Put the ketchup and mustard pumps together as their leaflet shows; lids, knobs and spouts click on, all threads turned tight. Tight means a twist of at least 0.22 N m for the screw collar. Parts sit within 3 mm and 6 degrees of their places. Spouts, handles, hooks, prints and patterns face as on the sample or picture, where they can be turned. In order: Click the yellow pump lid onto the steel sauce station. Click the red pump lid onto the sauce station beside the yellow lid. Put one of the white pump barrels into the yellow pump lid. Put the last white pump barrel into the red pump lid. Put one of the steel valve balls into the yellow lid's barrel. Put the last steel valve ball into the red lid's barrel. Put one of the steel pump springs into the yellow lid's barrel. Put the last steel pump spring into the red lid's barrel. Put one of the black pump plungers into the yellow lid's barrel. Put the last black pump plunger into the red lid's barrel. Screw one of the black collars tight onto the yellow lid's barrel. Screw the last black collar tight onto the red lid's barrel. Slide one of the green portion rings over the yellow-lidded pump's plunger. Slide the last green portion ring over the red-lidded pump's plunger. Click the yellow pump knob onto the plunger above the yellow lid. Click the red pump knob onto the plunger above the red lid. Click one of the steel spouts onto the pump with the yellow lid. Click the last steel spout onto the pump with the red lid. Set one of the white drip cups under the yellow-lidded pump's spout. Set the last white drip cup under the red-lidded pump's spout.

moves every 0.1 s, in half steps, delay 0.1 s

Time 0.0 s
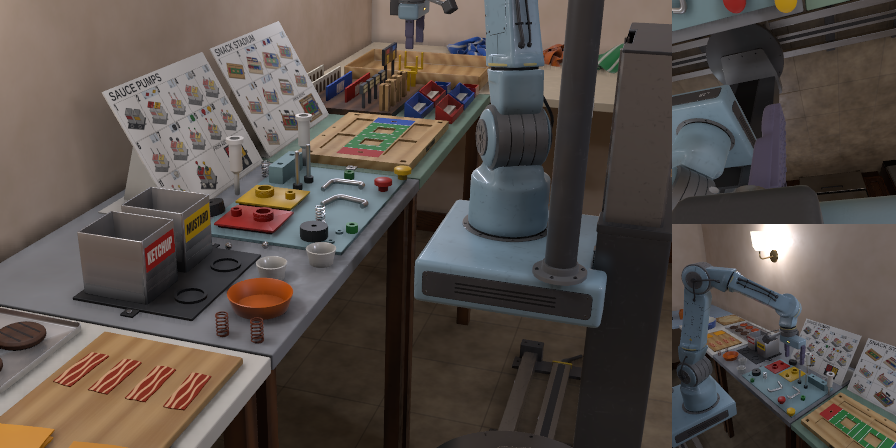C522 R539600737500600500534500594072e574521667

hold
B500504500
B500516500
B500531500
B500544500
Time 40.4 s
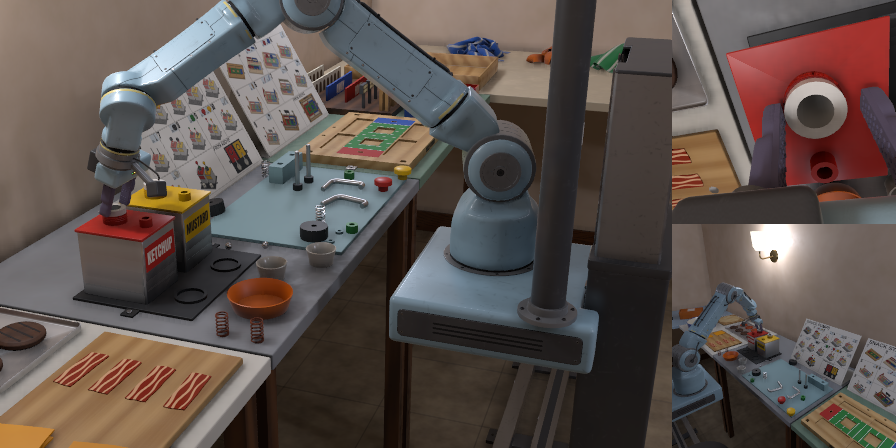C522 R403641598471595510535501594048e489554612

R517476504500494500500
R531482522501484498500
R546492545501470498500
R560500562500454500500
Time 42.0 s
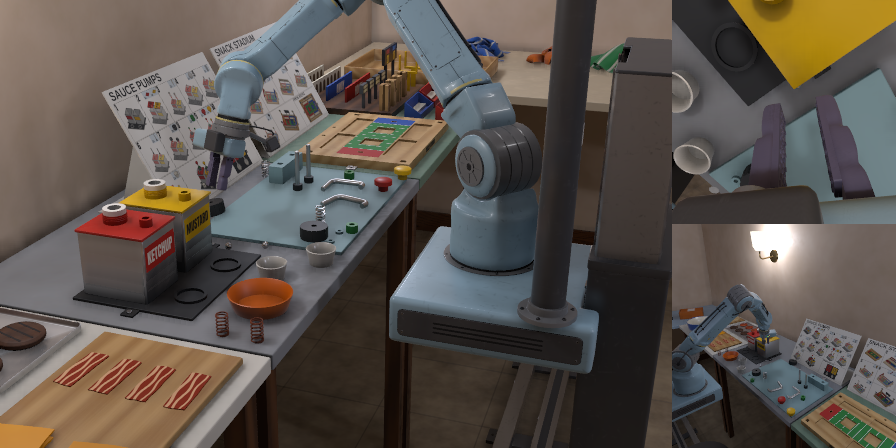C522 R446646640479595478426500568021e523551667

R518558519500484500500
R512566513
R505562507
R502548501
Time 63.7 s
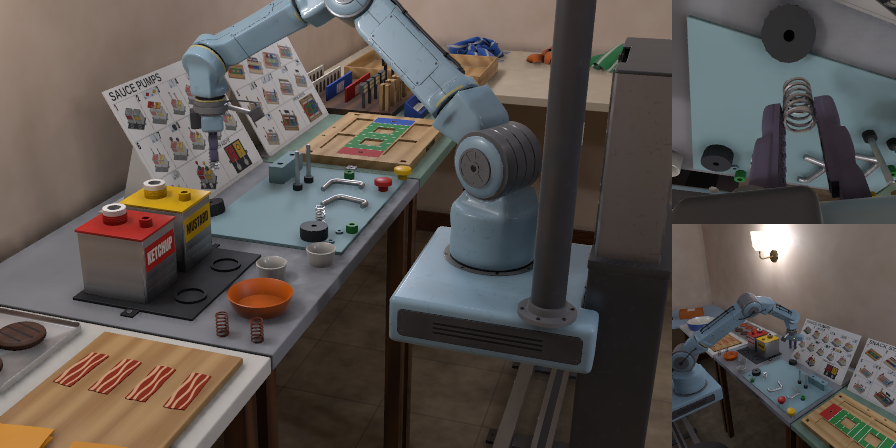C522 R436645684500600500483500598020e508560665

R463466399e479480450
R464466398
R463464399
R465466400
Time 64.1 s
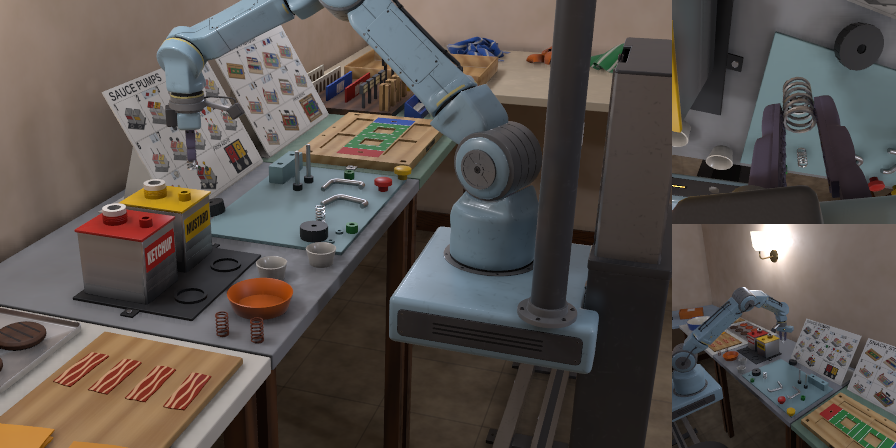C522 R428638662500600500482500598020e504555654

R465466400
R465468403
R470474416
R476486437
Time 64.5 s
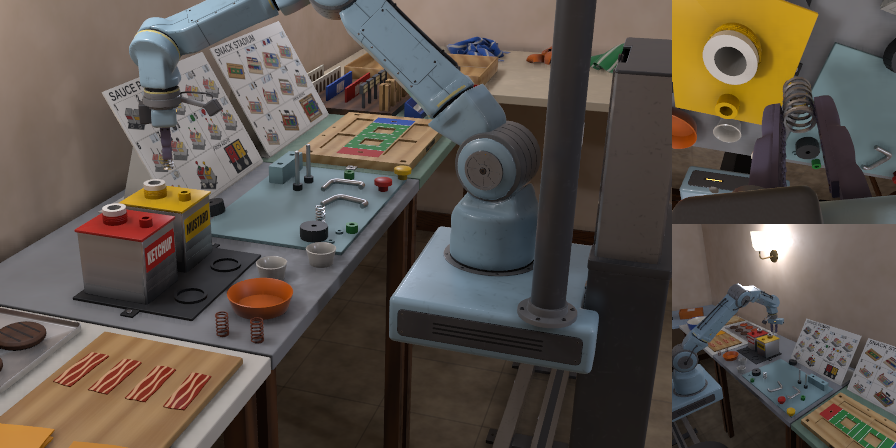C522 R420630640500600500482500598020e498553642

R488504465
R495518485
R498516496
hold
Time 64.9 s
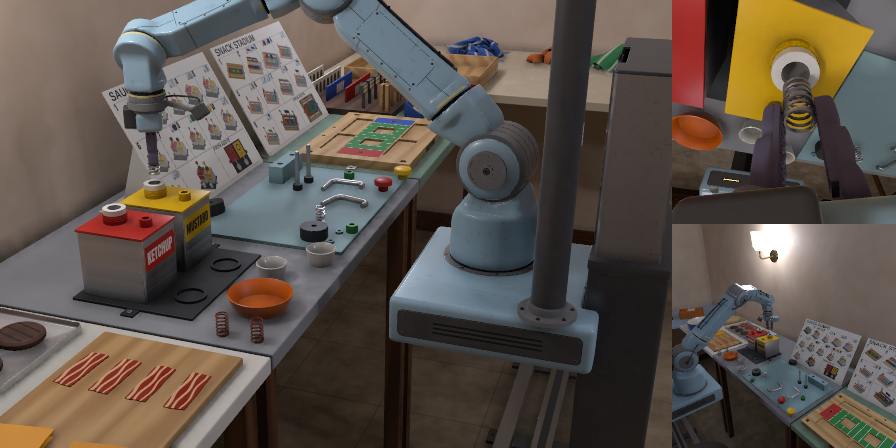C522 R417630631500600500483500598020e495554637

hold
hold
R500510503
R500522503e496508510
R500528503e495510512
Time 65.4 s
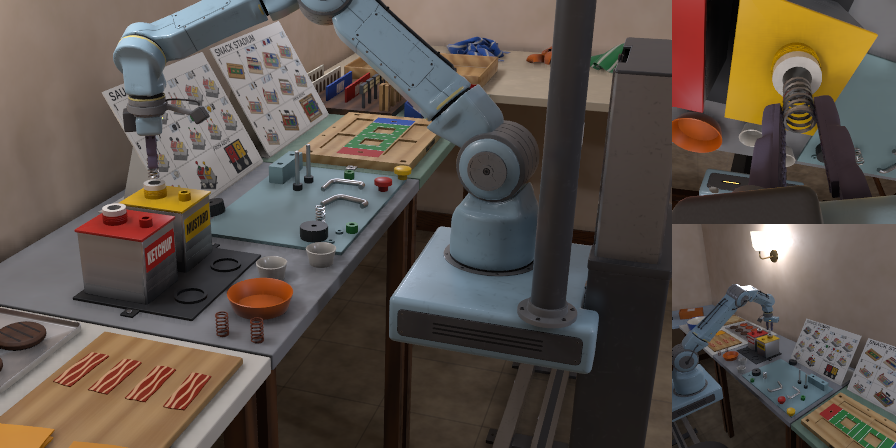C522 R417632631500600500482500598020e495555638

R499528502e495512509
R500526500
R500520500502500501500
R500512500
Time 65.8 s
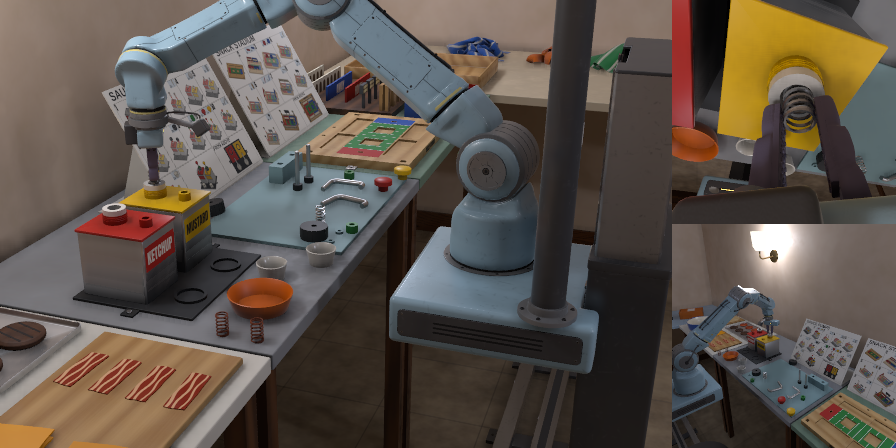C522 R417638631500600500482500598020e493557640

hold
hold
hold
R500500500500500500510
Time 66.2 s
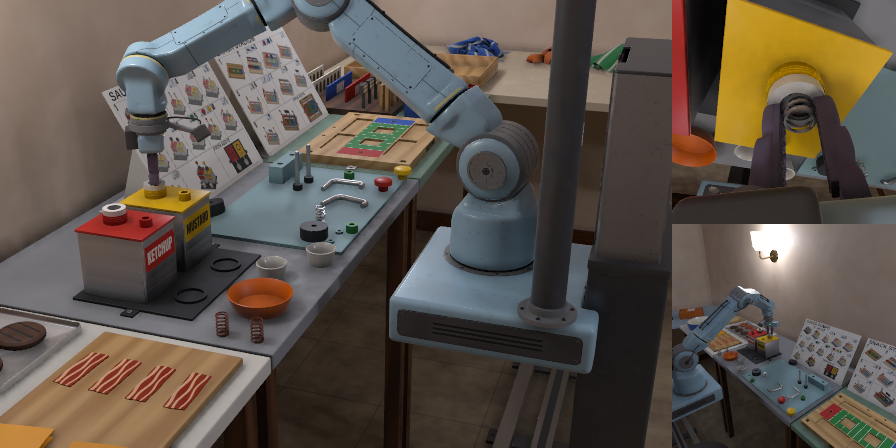C522 R417639631500600500482500598020e493558640

hold
hold
hold
R501498498
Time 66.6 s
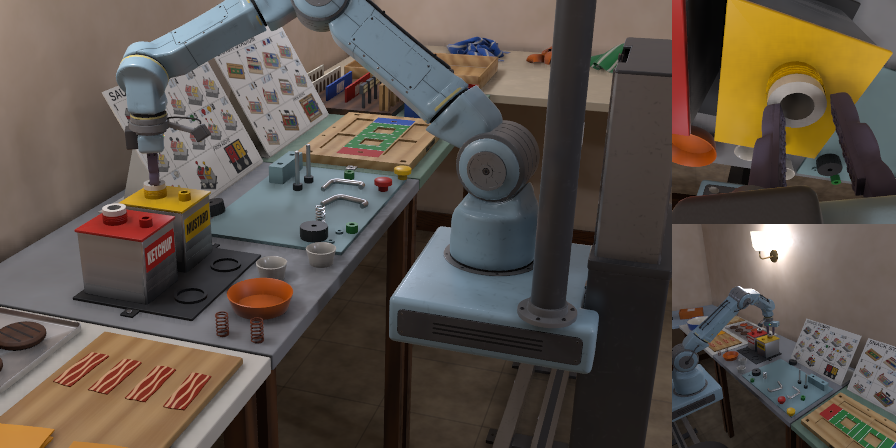C522 R417639631500600500482499598030e493558640

R505488497
R514482496
R533488508500502500500
R553502522500504500506
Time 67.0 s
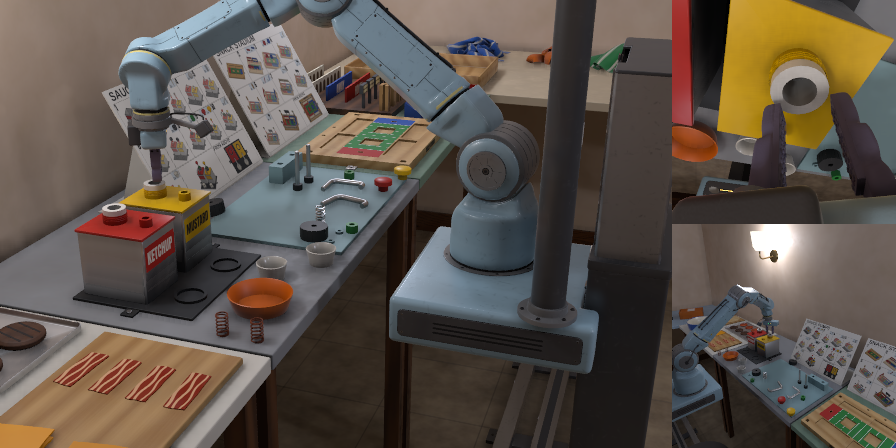C522 R419637631500600500482500598030e494556639

R572514536500506500500
R584520544500508500500
R587524546500510500500
R587524546500510500500
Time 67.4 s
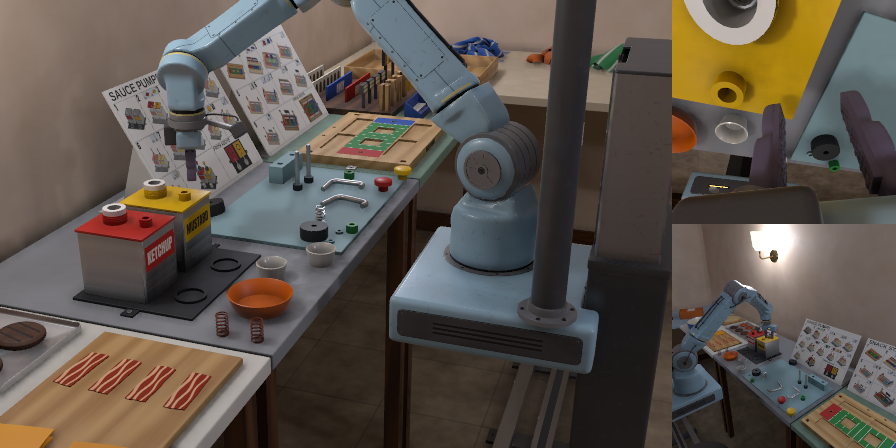C522 R435640639499600500488499599036e505548644

R588524545500510500500
R590524546498510499500
R590524546500510497500e551480523
R587524546501510498500
